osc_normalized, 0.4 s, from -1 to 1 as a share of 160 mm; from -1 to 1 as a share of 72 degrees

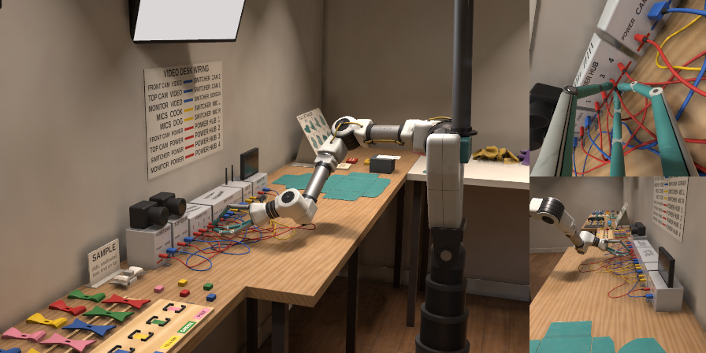R 778 -26 40, 92 7 -38, -38 -3 -92, 7, tips 0 -16 201, 7 2 200, -5 2 200. Base. Camera -151 1937 717, 35 -91 -22, -93 -36 0

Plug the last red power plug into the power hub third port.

[0.014, 0.012, -0.009, 0.000, 0.000, 0.000, 1.00, 0.000, 0.000, 0.000, 0.000, 0.000, 0.000, 0.000, 0.000, 0.000, 0.000, 0.000, 0.000]
